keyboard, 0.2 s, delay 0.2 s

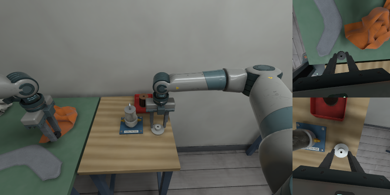R 62 573 469, 0 100 0, 100 0 4, 54. L -394 513 368, 0 100 0, -11 0 99, 36. Base. Head -22 39. Camera 618, 0 64 77, 100 0 0

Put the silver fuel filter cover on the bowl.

L> x10
